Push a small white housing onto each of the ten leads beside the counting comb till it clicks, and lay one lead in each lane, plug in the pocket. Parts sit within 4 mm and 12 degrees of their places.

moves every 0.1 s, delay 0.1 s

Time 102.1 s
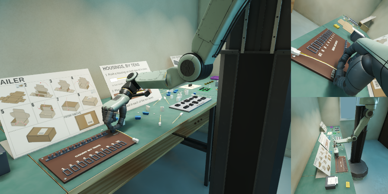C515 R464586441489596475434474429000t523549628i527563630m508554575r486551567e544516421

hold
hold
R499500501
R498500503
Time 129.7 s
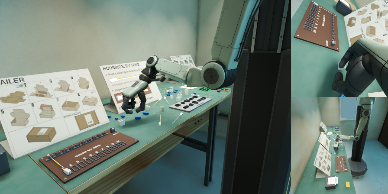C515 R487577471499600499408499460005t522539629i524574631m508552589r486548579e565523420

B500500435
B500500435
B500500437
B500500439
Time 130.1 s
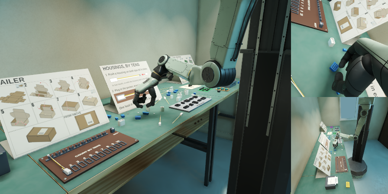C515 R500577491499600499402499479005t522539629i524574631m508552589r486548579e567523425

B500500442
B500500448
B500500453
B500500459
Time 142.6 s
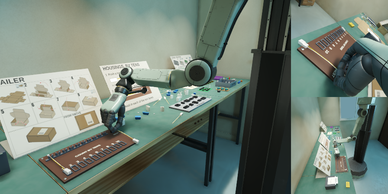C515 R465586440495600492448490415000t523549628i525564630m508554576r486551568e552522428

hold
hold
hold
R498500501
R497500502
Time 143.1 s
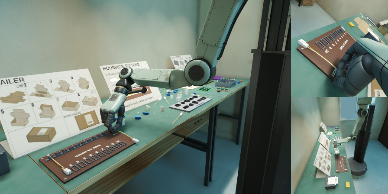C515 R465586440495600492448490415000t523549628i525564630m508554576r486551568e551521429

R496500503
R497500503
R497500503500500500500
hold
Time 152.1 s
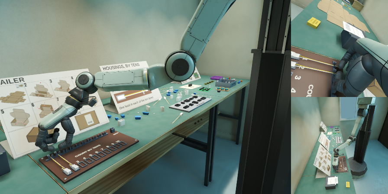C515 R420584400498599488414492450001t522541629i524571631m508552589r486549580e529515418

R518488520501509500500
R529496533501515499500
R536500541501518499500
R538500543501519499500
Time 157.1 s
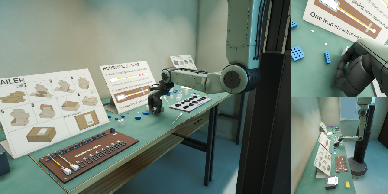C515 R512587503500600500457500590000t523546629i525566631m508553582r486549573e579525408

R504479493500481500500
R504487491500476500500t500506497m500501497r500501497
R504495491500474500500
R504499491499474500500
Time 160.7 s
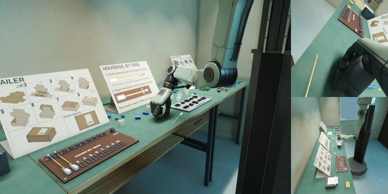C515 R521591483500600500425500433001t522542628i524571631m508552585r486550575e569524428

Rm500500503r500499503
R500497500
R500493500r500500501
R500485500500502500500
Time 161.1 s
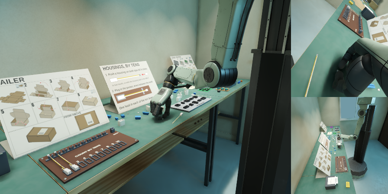C515 R521590483500600500425500433001t522542628i524571631m508552589r486549579e569524428

R501479500500506500500
R502484500500516500500
R503493501500525500500
R504498502500529500500
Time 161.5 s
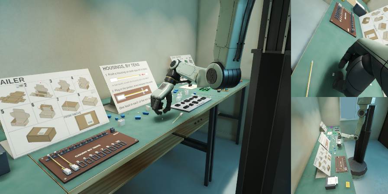C515 R521583484500600500415500447001t522542628i524571631m508552589r486549580e571525424

R504499502500530500500
R504500501500530500500
R503500501500530500500
R503500502501530500500
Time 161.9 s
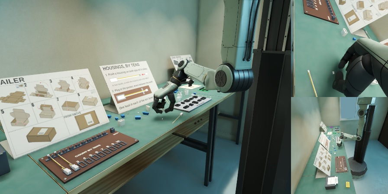C515 R523583484500600499400500490001t522542628i524571631m508552589r486549580e575525412

R504500502501530500500
R504500501501530500500
R504501501501530500500
R504501502501529500500
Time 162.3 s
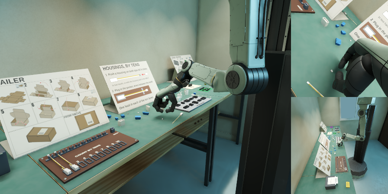C515 R525583485500600499407501536001t522542628i524571631m508552589r486549580e579524399

R503501502501528500500
R502502501501525500500
R502504501501520500500
R501503501501511500500
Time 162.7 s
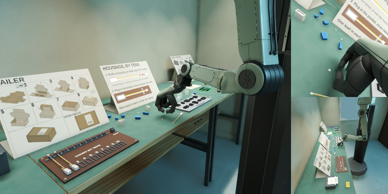C515 R526584486500600499428500570001t522542628i524571631m508552589r486549580e584522390

R500501500501504500500
hold
hold
R494507495
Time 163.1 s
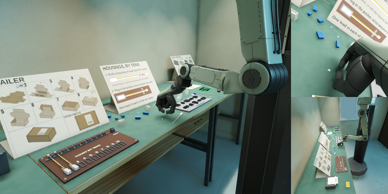C515 R526584486500600500434500575001t522542628i524571631m508552589r486549580e586521389

R488514491
R490516492
R494515496
R497509498500499500500
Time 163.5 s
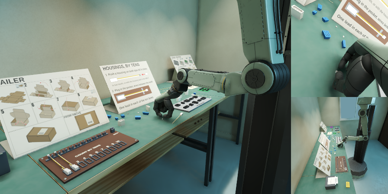C515 R522590483500600500433500575001t522542628i524571631m508552589r486549580e588521390

hold
R500500500
hold
Rt500501500i500498500
Rt500505500i500495500
hold
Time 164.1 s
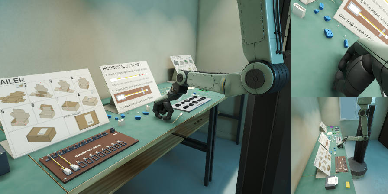C515 R522591483500600500433500574001t522542628i524571631m508552589r486549580e588521390

Rt500504500i501495500
Rt500503500i501495500
Rt500499500i500499499
Rt500501499i500498498r500500499
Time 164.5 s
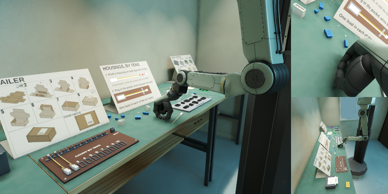C515 R522591483500600500433500574000t522546629i525566632m508552589r486549580e588521390

Rt501504497i501496497m500500497r500500496
Rt501506496i501495497m500500496
Rt501506497m500500496r500500496
R500498500i501494497m500500496r500500497
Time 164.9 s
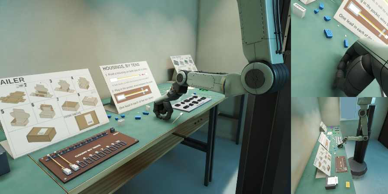C515 R522591483500600500433500574000t522546628i525565631m508552586r486549576e588521390

R500488500m500500496r500500497
R498476499500499500500m500500496r500501497
R489473492500492500500
R477477485500483500500m500500496r500501497
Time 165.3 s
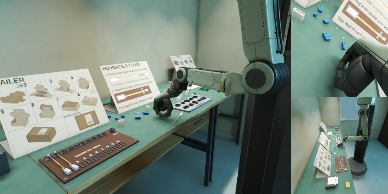C515 R521586483500600500432500574000t522546629i525565631m508552581r486549573e588521390

R467487480500476500500
R462495477499472500500m500501497r500501497
R460500475499470500500
R459500475499470500500
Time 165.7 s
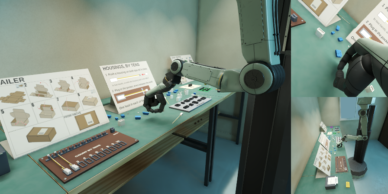C515 R508579475501600501412500548000t522546629i525565631m508553577r486550569e588522395

R459500475499470501500
R459500475499469501500
R459500475499470501500
R459500475498470501500
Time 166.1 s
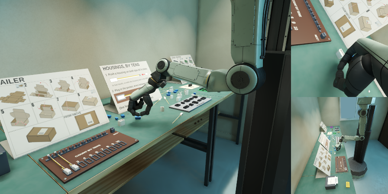C515 R492579466501600501400501510000t522546629i525565631m508553577r486551568e581525407

R460500475498470500500
R460500475499470500500
R462500476499472501500
R466500479499475501500
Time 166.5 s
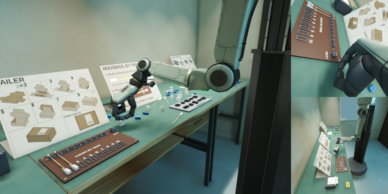C515 R472580454501600501409502459000t522546629i525565631m508553577r486551568e566525420

R475502484499481501500
R483504490499488501500
R492503495499494500500
hold
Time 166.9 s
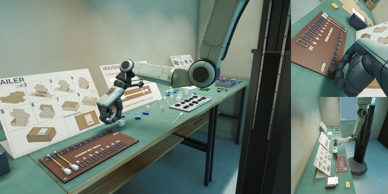C515 R460581447500600501425501434000t522546629i525565631m508553577r486551568e554522427

hold
R504503495
R507505490
R508505489
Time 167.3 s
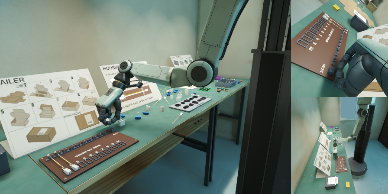C515 R461581446501600500426501433000t522546629i525565631m508553577r486551568e553522426

R507504490
R504506494
R501507499
R499506501
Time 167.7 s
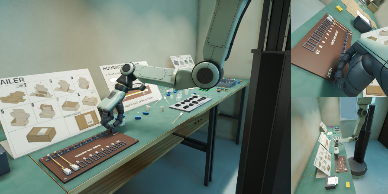C515 R463584442500600501426501433000t522546629i525565631m508553577r486551568e557523424

R498502502
hold
hold
R500500500
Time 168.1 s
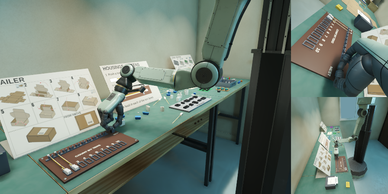C515 R463585443500600500426501433000t522546629i525565631m508553577r486551568e556523424

hold
Rt501505498i500496498m500501499r500501499
Rt500502499i500499499m500500499r500501500
Rt500499500i500501500m500499500r500499500
Rm500499501r500499501
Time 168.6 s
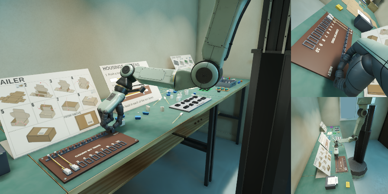C515 R463585443500600500426501433000t522546629i525565631m508554576r486552568e556523424

Rt500498500i500501500
Rt500496500i499505500m500500505r500499504
Rm500500507r500499506
Rm500499508r500498508
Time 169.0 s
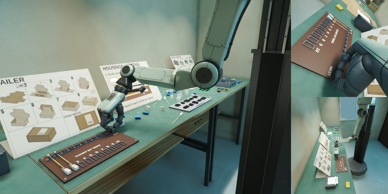C515 R463585443500600500426501433000t522544629i525568631m508553578r486550569e556523424

Rm500500503r500499506
Rm500500503r500499505
Rm500500503
R500497500m500499504
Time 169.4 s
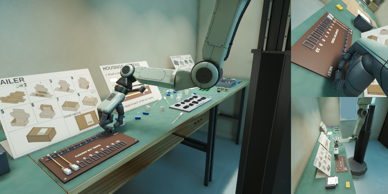C515 R463585443500600500426501433001t522541629i524571631m508552585r486548578e556523424

R500493501m499500503
R502488504500502500500
R505485511499504501500m500501501
R512489526499508501500
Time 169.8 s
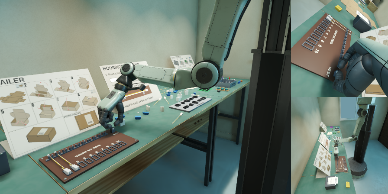C515 R463583443500600500425501433001t522541629i524571631m508552589r486548579e557523424

R519496540500512500500
R522500549500515500500
R523501553500516500500
R524501554500517499500
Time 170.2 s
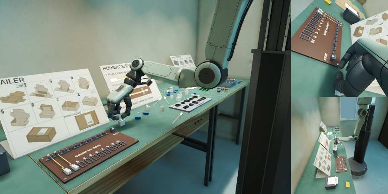C515 R471579459499600499415499448001t522541629i524571631m508552589r486548579e561524425

R525500554501517499500
R525500555501517500500
R524501554501516500500
R524500554501516499500
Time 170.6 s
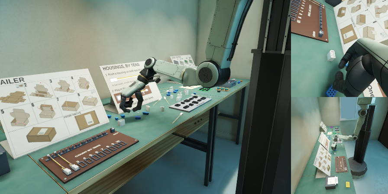C515 R483579483498600499404498472001t522541629i524571631m508552589r486548579e563523429

R524500554501517499500
R524500555501517499500
R525500555501517499500
R525500555501517500500
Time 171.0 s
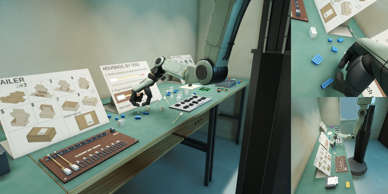C515 R494579506498600499400498496001t522541629i524571631m508552589r486548579e563522436

R524500554501517500500
R524500554501517500500
R524500553501516500500
R521502548501514499500
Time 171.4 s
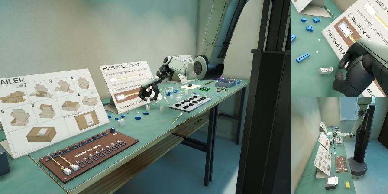C515 R506580530498600499403498522001t522541629i524571631m508552589r486548579e564519447

R517506540501512499500
R511511524501508499500
R505515510501504500500
R500510503
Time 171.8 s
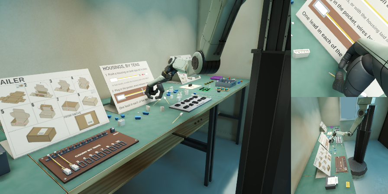C515 R514582547498600499408499539001t522541629i524571631m508552589r486548579e565515456

R499503500
hold
hold
R500509500
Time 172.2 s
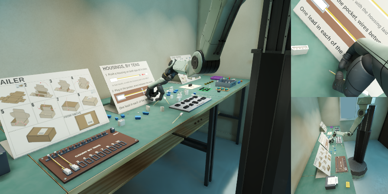C515 R515585547498600500408498540001t522541629i524571631m508552589r486548579e565515457

R500517500501501500500
R500517500
R500513500
R500507500
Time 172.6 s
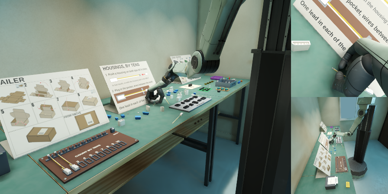C515 R515591547498600501409498541001t522541629i524571631m508552589r486548579e564515457

hold
hold
Rt500503500i500497500
Rt500505500i500496500
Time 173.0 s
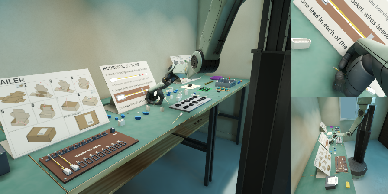C515 R514592548498600501409498541001t522541628i524571630m508552589r486548579e564515458

Ri500496501
Rt500503501i500496501
Rt500503501i500496501
Rt500503500
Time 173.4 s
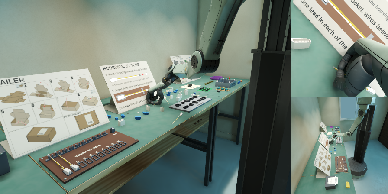C515 R514592548498600501409498541000t522546629i525565630m508552589r486548579e564515458

Rt500500499i500500501
Rt501502498i501498499m500500499r500500499
Rt501505498i501495498m500500496r500500497
Rt501506498i501495498r500500496
Rm500500496r500500496
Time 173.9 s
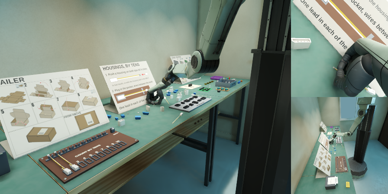C515 R514592548498600501409498541000t522548628i526563630m508552587r487548577e564515458

Rm500500496r500500497
Ri501495497m500500496r500500497
Rm500500496r500501497
Rm500500496r500501497
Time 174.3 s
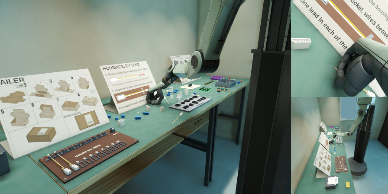C515 R514592548498600501409497541000t523549628i526563630m508552582r487548573e564515458

Rm500500496r500501497
R500494499
R500481499m500501498r500501498
R500464500
